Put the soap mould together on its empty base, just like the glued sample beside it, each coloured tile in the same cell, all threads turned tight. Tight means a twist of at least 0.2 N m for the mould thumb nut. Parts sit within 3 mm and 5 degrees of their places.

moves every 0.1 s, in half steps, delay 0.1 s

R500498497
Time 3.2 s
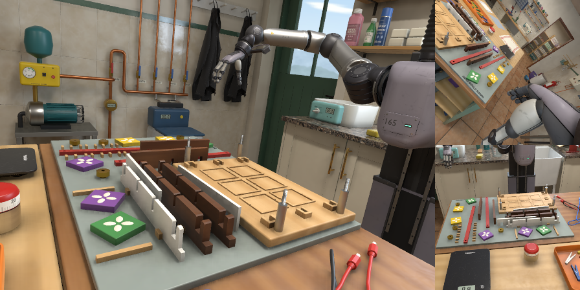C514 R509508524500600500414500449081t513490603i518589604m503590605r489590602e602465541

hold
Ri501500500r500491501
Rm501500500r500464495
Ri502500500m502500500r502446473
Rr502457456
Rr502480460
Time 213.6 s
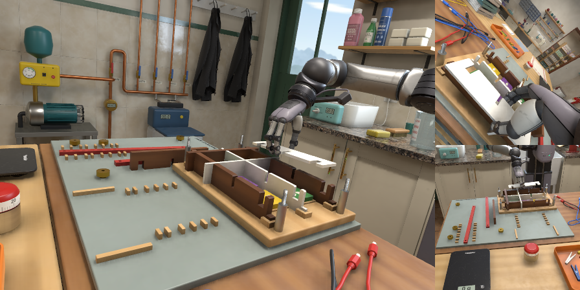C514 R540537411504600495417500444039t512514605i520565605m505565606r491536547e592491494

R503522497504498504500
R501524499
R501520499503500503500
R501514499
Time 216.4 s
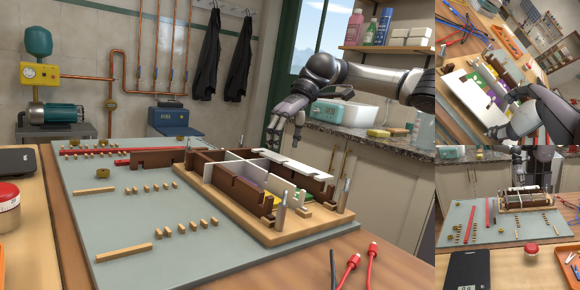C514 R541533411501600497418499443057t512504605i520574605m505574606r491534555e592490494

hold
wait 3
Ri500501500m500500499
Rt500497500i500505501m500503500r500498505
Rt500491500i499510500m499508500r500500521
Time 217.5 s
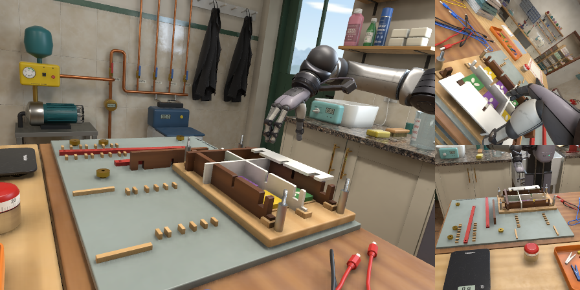C514 R540531411501600497418499443081t512491604i518587605m504587605r489563602e592489494

Rm500501500r500516498
Rr500507499
hold
hold
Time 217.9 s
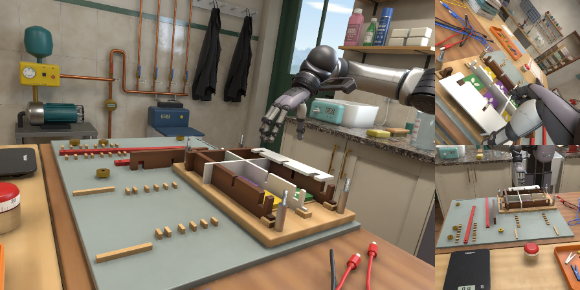C514 R540531411501600497418499443081t512489603i518589604m503590605r489589603e592489494

R503498500494500508500t500512501i500490501m500493500r500493500
R505498503489500518500t500517501i500485501m500487500r500488500
R508498506481500527500t500516501i500486500m500487500
R509498508478500533500t500513500i500488500m500488500r500490499
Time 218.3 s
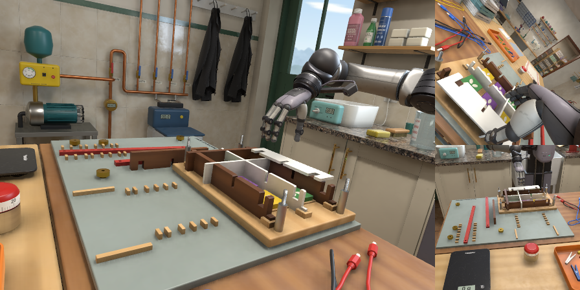C514 R541530411495600493418492444065t512502604i517577605m503580605r490581603e593491496

R511498506477500537500t500513500i500487500m500488500r500489500
R511500506477502537500t500512500i500487500m500488500r500489500
R511500506477502537500t500510500i500489500m500488500r500488500
R511500506475500538500t500503500i500495500m500490500r500488500
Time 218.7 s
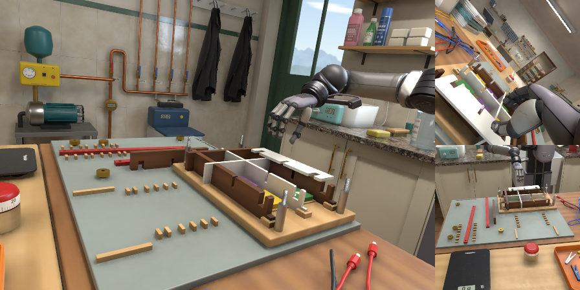C514 R541530413473594479422466447035t512516604i517562605m504566605r490569602e601497502

R509502508475500538500t500502500i500497500m500495500r500495500
R511504506477500537500t500499500i500499500m500501500r500495500
R512506508477500537500t501509498i500494499m500499499e542530516
R512506508477500537500t500502500i500499500m500498500
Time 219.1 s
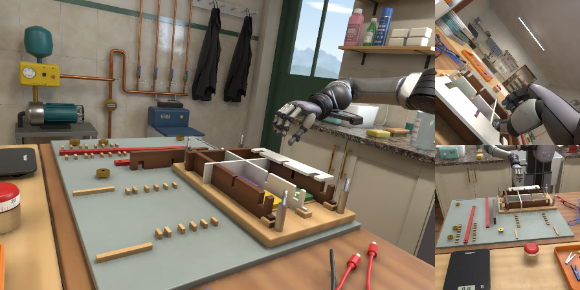C514 R542530414452581465433441455027t512519604i517558605m504560605r490560602e609504507

R515510511477500537500t501508498i500496499m500496499
R515512511475500538500t500498501i500503501m500499501
R518516511475500538500
R519518510477500537500
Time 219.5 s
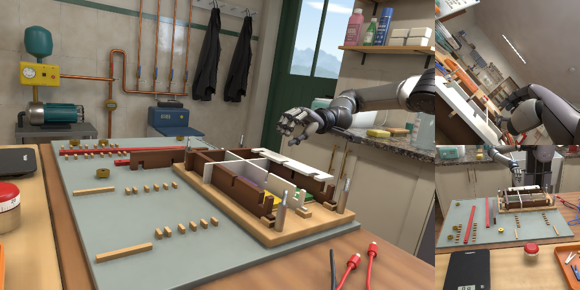C514 R544532416436562455449421466020t513524604i517556605m504557605r490558602e618512510

R518518508480498531500i500501500
R517516507481498527500t500499500
R515516505486500523500e590610436
R511524506486502523500e552562459
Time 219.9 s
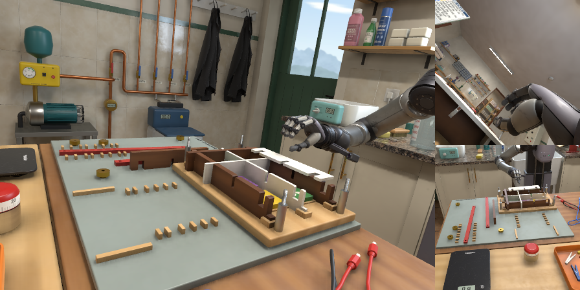C514 R547534418426542447465409477024t513521604i517558605m504558606r490558602e634535504

R510530505484502527500
R508534503480500534500
R508536500477498537500e438476512
R504534499478498536500e441494494
